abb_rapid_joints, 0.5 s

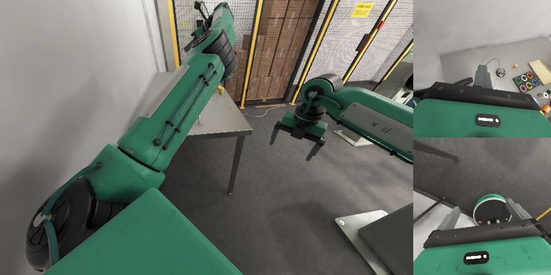R joints 95 9 -80 85 -86 101 -104, 576 54 955, 0 0 -100, 0 -100 0, 110. L joints 117 3 110 32 3 86 -107, 678 644 1199, -30 78 -55, 93 36 0, 0. Torso joints 494. Camera 122 56 1295, 59 49 -64, 64 -77 0
T_ROB_R: MoveAbsJ [95.1,9.2,-80.0,84.8,-86.1,101.2,-103.6], vmax, fine, tool0;
T_ROB_R: g_MoveTo 110.0;
T_ROB_L: MoveAbsJ [117.2,3.4,109.9,32.1,3.4,86.0,-107.1], vmax, fine, tool0;
T_ROB_L: g_MoveTo 0.0;
Set_torso [493.8];

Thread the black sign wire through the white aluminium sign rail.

T_ROB_L: MoveAbsJ [117.2,3.7,109.9,31.6,3.4,86.3,-107.1], vmax, fine, tool0;
